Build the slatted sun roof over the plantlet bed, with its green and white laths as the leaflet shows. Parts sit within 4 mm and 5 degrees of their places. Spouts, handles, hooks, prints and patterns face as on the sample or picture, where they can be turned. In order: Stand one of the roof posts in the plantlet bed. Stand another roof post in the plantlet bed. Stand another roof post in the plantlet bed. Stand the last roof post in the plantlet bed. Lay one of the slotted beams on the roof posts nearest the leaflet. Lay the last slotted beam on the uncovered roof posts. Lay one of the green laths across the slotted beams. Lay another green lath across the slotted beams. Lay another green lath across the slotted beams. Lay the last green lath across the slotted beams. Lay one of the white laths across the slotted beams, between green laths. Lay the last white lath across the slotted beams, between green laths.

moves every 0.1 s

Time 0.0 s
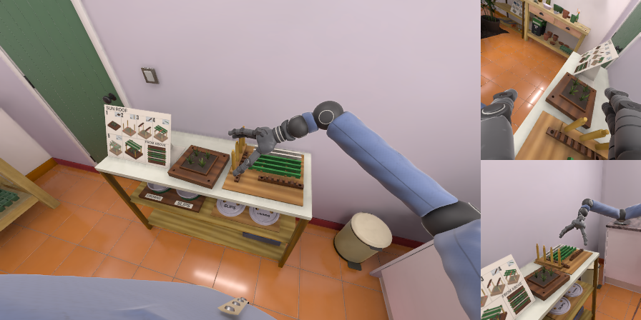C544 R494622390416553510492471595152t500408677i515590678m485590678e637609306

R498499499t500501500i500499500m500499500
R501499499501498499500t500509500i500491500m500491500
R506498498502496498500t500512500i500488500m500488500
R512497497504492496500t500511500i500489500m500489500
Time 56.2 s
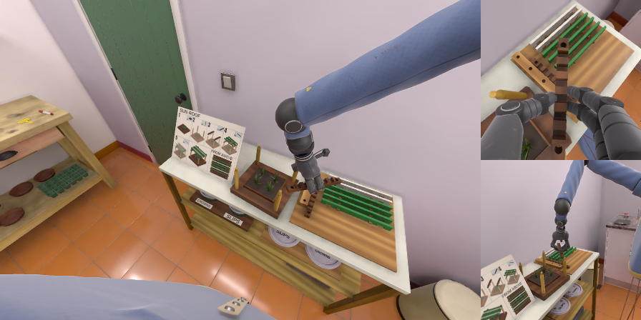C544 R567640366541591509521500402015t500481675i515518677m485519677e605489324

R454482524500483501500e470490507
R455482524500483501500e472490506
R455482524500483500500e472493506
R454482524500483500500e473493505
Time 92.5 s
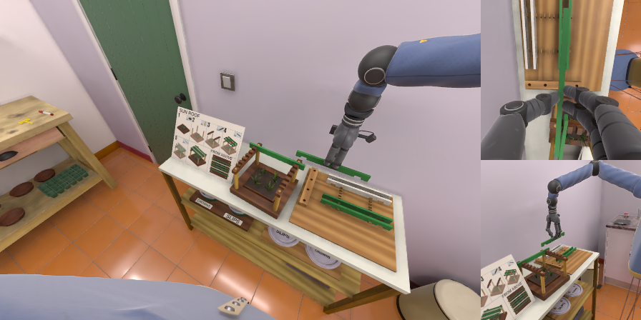C544 R586623379501600502447502415004t500486675i515512678m485512677e650504298

R446494513501501500500
R448495513500501500500
R448496513500502500500e462488528
R446496513e456480526
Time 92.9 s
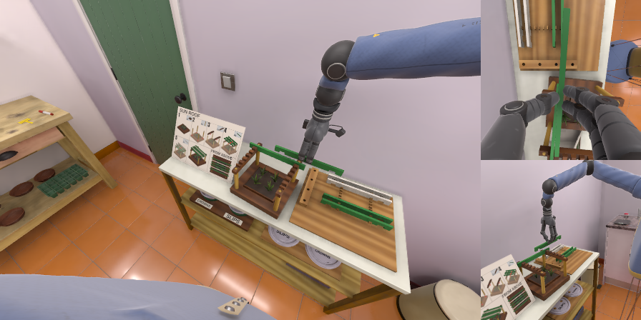C544 R566622384501600502446502416004t500486675i515512678m485512677e635501311

R446494512501501500500e459489525
R447496512501501500500e464500525
R450498513501501500500e465504525
R453501512501501500500e466507523
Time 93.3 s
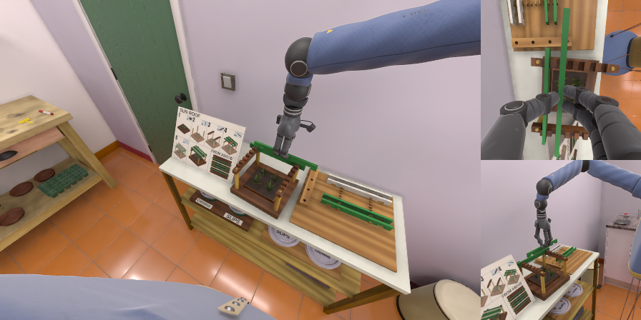C544 R541621390502600503444503417004t500486675i515512678m485512677e617498322

R465506508e476509517
R482510503
R495508500
hold
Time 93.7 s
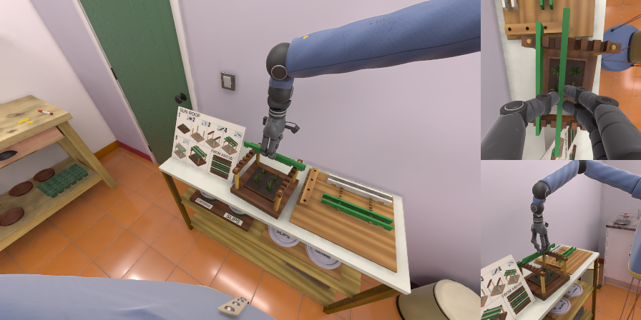C544 R532624392502600503444503417004t500486675i515512678m485512677e610501327

hold
hold
R498499500500501500500
hold
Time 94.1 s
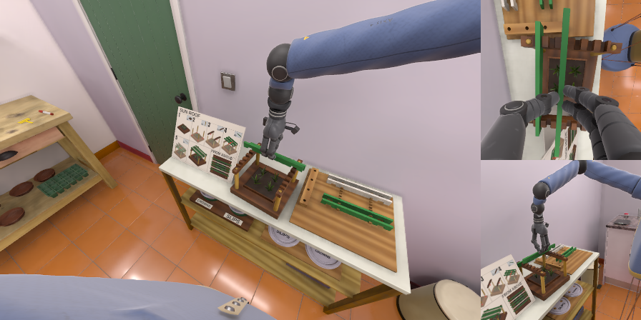C544 R531624392502600503444504418004t500486675i515512678m485512677e610501327

hold
R499502499
R499506499
R499509500
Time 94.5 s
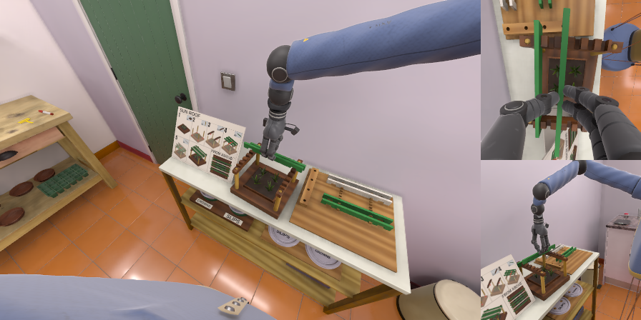C544 R532626392502600503443503418004t500486675i515512678m485512677e611502327

R498511500
R498513500
R499514499
R499512499
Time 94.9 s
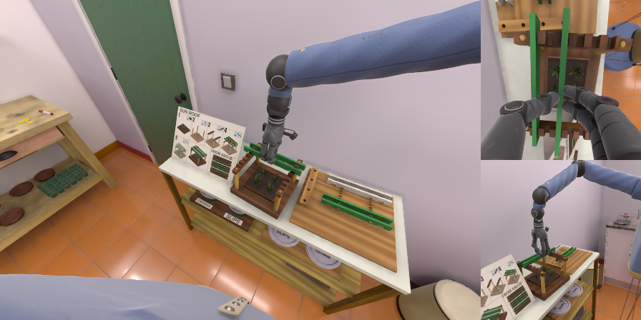C544 R532632393502600503443503418004t500486675i515512678m485512677e611506329

R499511499
R498507499
R499503500
hold
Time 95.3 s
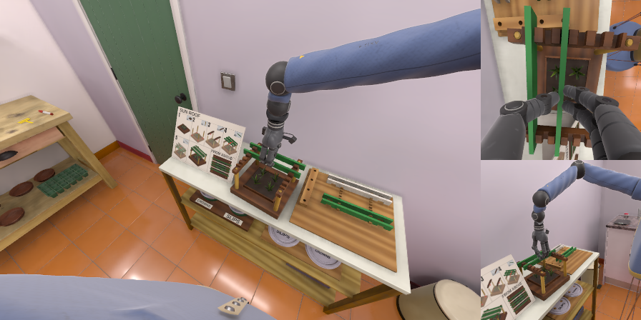C544 R531636393502600503443503418004t500486675i515512678m485512677e611508330

hold
Rt500517493i500485494m500485494
Rt500505498i500495498m500496498
R499498500t500499500i500501500m500501500
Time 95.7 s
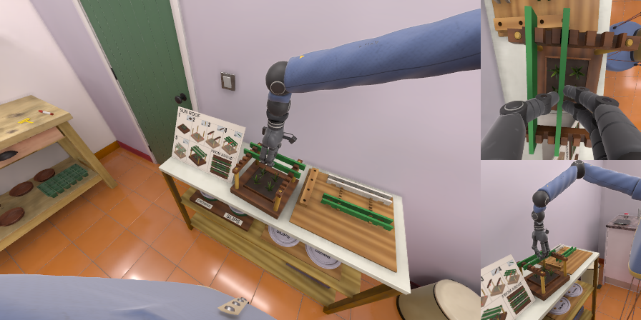C544 R532635393502600503443503418005t500485676i515513678m485513678e611508330

Rt500498500i500502500m500502500
R498497499t500497500i500503500m500503500
R498495499t500496500i500505500m500505500
R498488499t500493500i500507500m500507500
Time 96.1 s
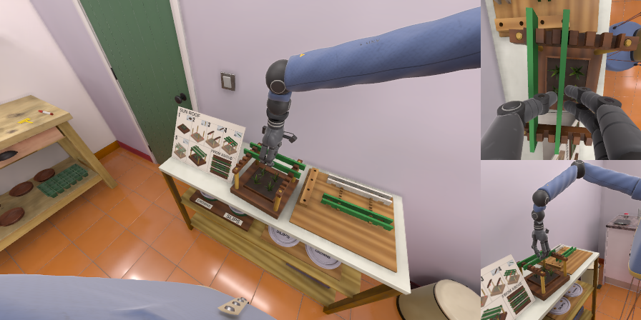C544 R532634393502600503443503418014t500481676i515517678m485517678e611508330

R499479499t500495500e501487495
R503467498e504480490
R510461496500500500500t500503500i500498500m500498500e509477485
R524472491t500506499i500495499m500495499e521484481
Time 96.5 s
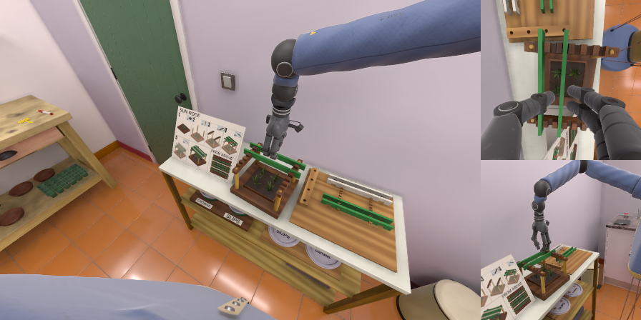C544 R535620391501600504443504418019t500479676i515520678m485520678e613499325

R537486487499499500500t500502500i500497500m500497500e531492479
R543503484499498501500t500505499i500495499m500496499e536502479
R544513484t500513495i500489496m500490496
R543518484499499500500t500502500i500498500m500498500
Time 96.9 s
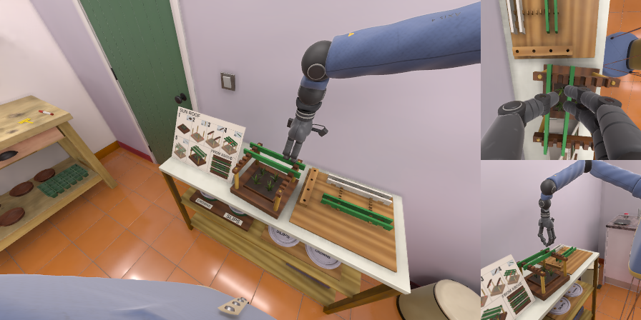C544 R554623385500600503445502417002t500488673i515512676m485513676e628498315

R542518484499498499500t500495502i500503501m500503501
R541518484m500506503e530510480
R542518484500499500500t500495502e530510478
R543517484500499500500i500502501e529511478
